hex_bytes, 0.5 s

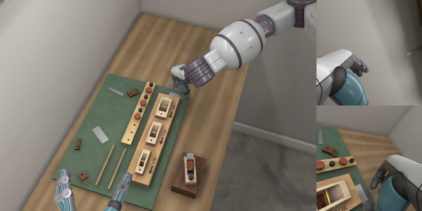R 97 1046 821, 5 100 -3, -32 5 95, 16, tips 24 33 133, 26 84 135, 8 54 93. L -137 703 299, 5 -17 98, 100 -1 -5, 119, tips 22 14 152, 30 -130 154, 6 -130 154. Base. Camera 1130, 1 81 58, 100 -1 0

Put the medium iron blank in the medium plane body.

71B84690E7B8887C91DE7800800800800800800800800800800800800800800800000800800800800800800800800800800800800
